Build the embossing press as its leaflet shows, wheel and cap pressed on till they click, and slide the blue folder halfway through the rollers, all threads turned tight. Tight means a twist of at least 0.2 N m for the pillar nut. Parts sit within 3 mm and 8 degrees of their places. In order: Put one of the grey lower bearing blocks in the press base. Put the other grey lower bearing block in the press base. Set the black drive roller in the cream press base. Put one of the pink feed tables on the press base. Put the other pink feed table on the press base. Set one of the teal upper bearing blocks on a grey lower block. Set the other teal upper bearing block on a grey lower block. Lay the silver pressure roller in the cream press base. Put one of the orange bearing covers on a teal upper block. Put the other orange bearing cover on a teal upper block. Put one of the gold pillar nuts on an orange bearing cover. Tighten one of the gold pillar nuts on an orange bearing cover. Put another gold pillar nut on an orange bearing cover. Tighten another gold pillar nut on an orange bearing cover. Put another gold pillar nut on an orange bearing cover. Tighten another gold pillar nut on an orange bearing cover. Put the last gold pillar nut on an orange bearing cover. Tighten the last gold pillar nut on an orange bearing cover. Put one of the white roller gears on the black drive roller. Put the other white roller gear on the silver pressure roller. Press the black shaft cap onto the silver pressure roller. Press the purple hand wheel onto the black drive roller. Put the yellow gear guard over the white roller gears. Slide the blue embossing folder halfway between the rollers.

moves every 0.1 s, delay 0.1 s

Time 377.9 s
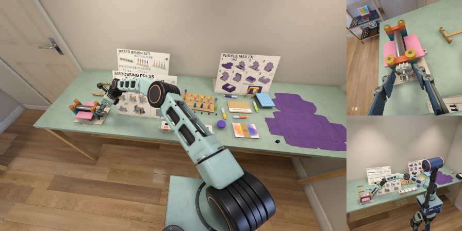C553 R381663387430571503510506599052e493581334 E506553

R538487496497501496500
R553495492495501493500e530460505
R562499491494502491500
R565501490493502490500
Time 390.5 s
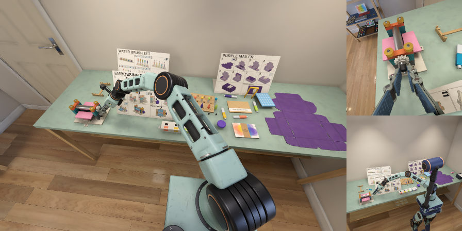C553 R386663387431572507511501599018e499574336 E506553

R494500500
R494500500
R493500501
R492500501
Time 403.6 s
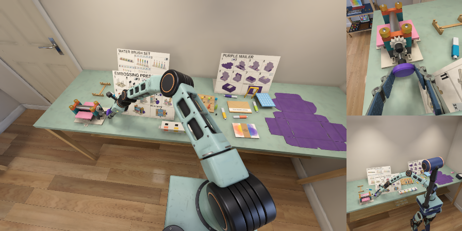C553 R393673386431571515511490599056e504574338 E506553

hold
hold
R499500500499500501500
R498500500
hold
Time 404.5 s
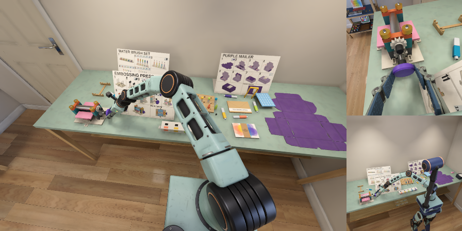C553 R392673385431571514511491599056e503575338 E506553

R494500501
R494499500
R494499500
R494499500
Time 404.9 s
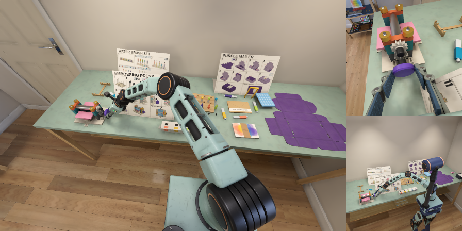C553 R390673386431571514511491599056e502576337 E506553

R494500500500499501500
R494499500
R495499500
R494499500e491500496
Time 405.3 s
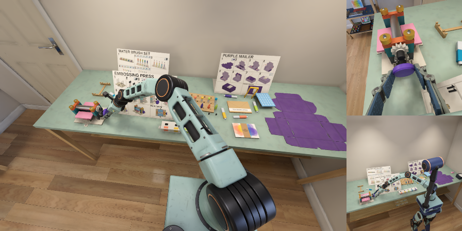C553 R387673386431571514511491599056e500577337 E506553

R493499500e492499495
Re495500497
hold
hold
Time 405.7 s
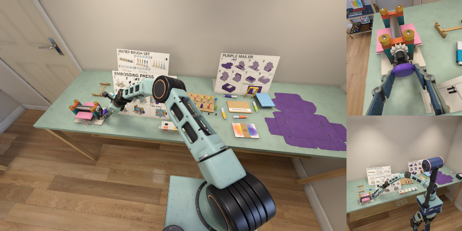C553 R387673386431571514511491599056e497577336 E506553

R498499499
R502499498
R502499498
hold
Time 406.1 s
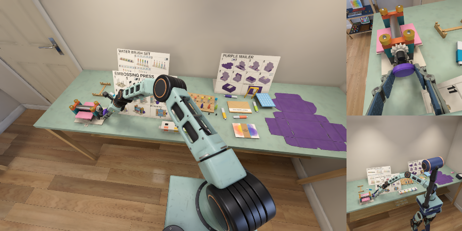C553 R388673386431571515511491599056e499576336 E506553

R501499498500499500500
hold
R500499500500500500500
hold
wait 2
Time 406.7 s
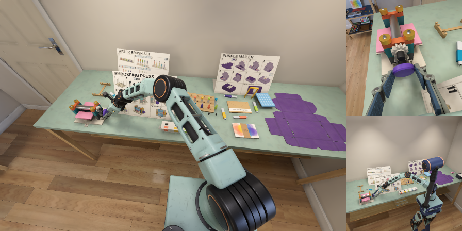C553 R387673386431571515511491599056e498576336 E506553

R501499500500500500511
hold
R502499500500499500500
hold
R501501500
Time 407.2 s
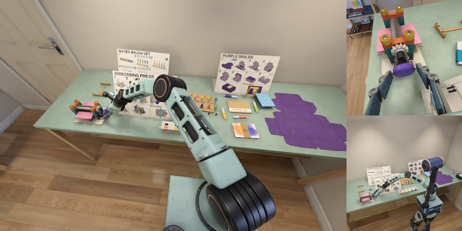C553 R388673386431571514511491599067e499576336 E506553

hold
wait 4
R500500499
hold
hold
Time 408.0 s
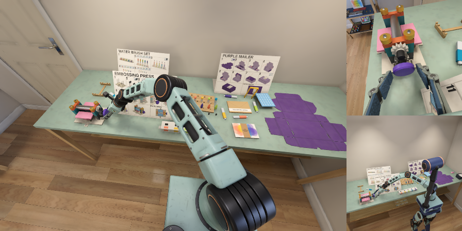C553 R388673386431571514510491599067e499576336 E506553

R507491498500500500510
R513479497
R512460498
R511448499499501500500
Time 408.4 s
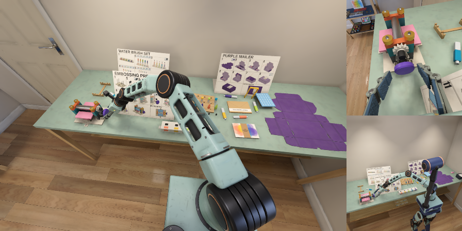C553 R391669385431571514511490599077e502571337 E506553

R523446500497503498500
R541455500494506497500
R555469501493508497500
R564485500492509496500
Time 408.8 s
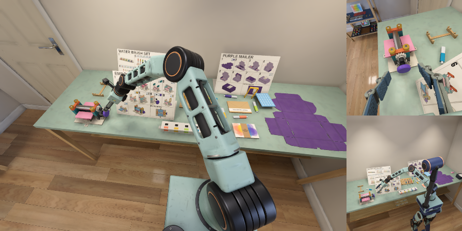C553 R401647385433572515516494599078e511550333 E506553

R568494500491510495500
R569498499491511495500
R569501499492511495500
R569502500492511495500
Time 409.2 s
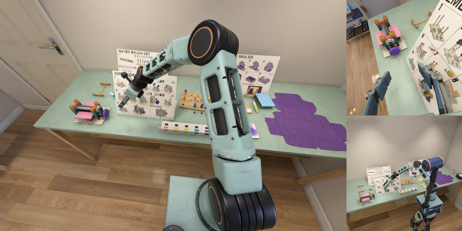C553 R434643385441579517533505594077e530533327 E506553

R568501500492511496500
R570501500493512496500e525481484
R570501500493512495500
R569501500493512495500
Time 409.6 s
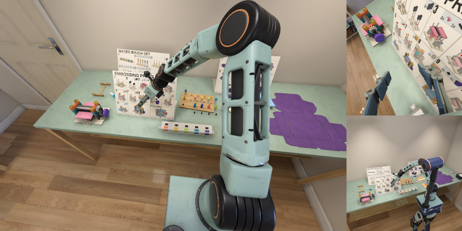C553 R460643385447583518547511588078e540527322 E506553

R570501500494512496500
R569501499494512496500
R569501499494512496500
R568501500495512496500
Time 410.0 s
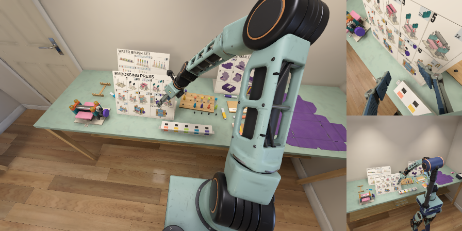C553 R494643385457588519565515575078e552520313 E506553

R568501500495513495500
R569500499495513495500
R568500499496513496500
R569501500496513496500
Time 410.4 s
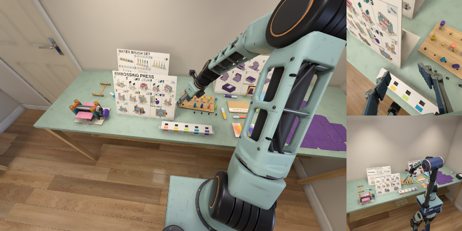C553 R520643385465592520577516562077e556517309 E506553

R568501500496513496500
R568501500497513496500
R567500500498513496500
R568500499498513496500
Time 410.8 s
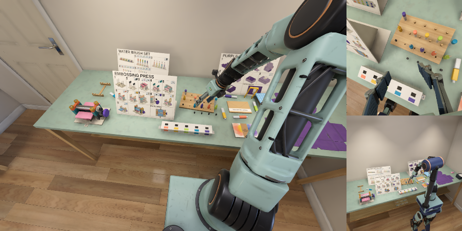C553 R550644385474594522588514544077e563517306 E506553

R567500500498513496500
R569501500498514496500
R568501500499514496500
R568500499499513496500
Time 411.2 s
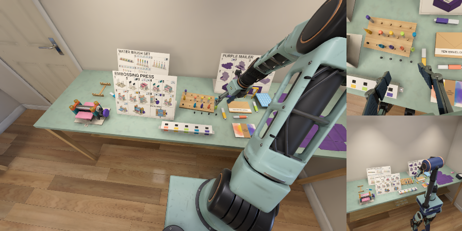C553 R580644385484596523596510525077e569520306 E506553

R567500499499513496500
R567501499500513496500
R566500500500513496500e515515507
R562500500500513497500e514516508
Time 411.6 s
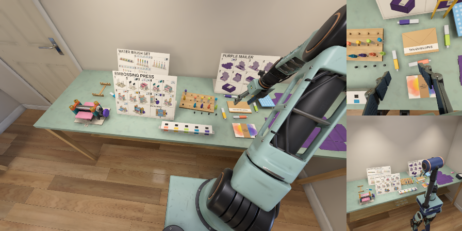C553 R614644385494597524600505503078e578527308 E506553

R560500500501513496500e516517506
R557500500502511496500e517518504
R543501500501508497500
R528502500501506498500
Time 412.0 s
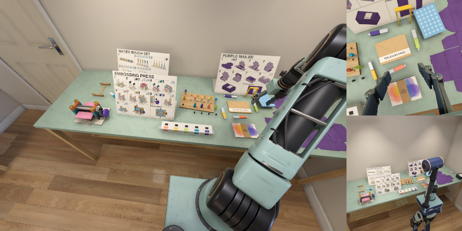C553 R636644385502597525599502487078e584533310 E506553

R512501500
R504500500
hold
hold
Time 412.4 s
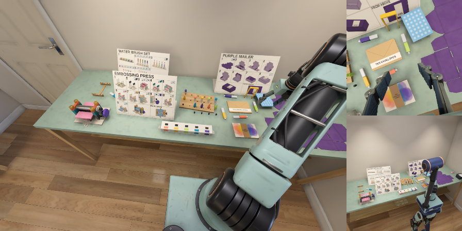C553 R644644385505597526598500481078e587536311 E506553

hold
hold
B504500500
B514500500
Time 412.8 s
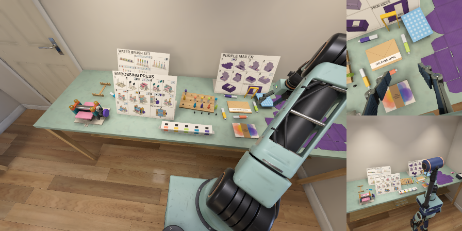C553 R644644385505596526598500481078e587536311 E506553

B528499500
B541498501
B551498501
B557498500
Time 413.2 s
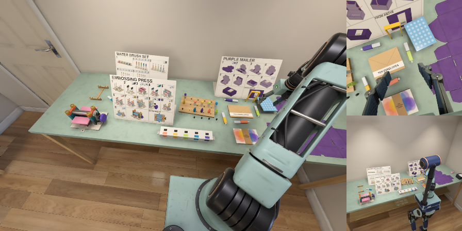C553 R644644385505596526598500481078e587536311 E506553

B558498500
B555498501
B548498501
B538498500
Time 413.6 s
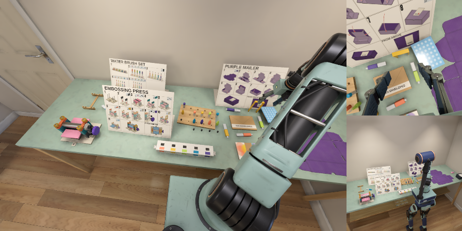C553 R644645385505597526598500481078e586536308 E506553

B525499500
R500499498 B510499500
hold
hold
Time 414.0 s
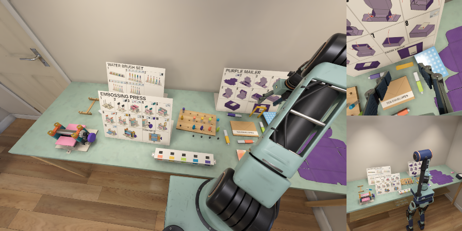C553 R644645385505597525598500481078e587536311 E506553

hold
hold
hold
hold
R501505501
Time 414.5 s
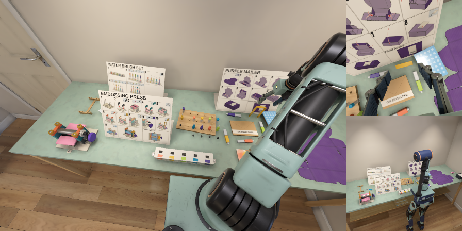C553 R644644385505597526598500481078e587536311 E506553

R503510501
R503512502
R502510503500501500500
R500506502
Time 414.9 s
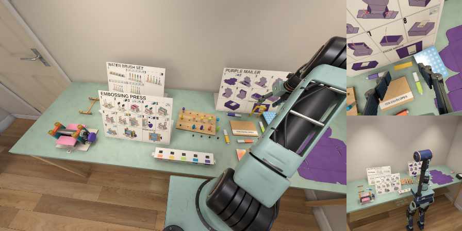C553 R645649386505597526598500481078e588539312 E506553

hold
hold
hold
hold
R498511502500499500500
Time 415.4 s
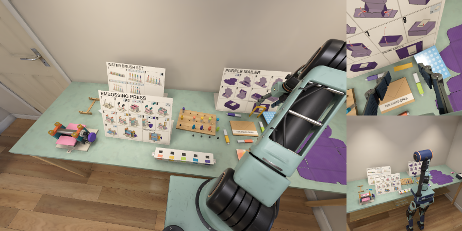C553 R645649386505597526598500481077e588539313 E506553

R497521503500498500500
R498524504
R500519504
R500510503
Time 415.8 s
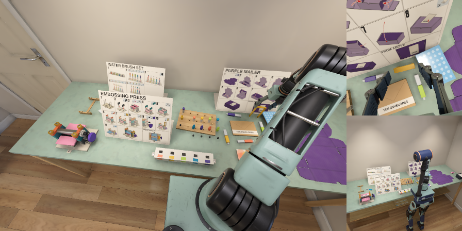C553 R644658387504597525598500482078e590544315 E506553

R501503502
hold
hold
hold
hold
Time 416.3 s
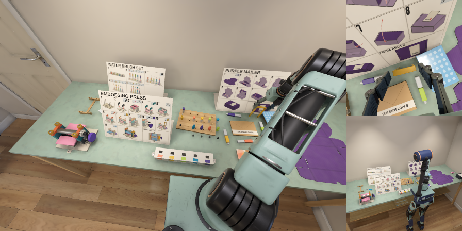C553 R644659388504597526598500482078e590545315 E506553

R500500500500500500474
hold
hold
hold
hold
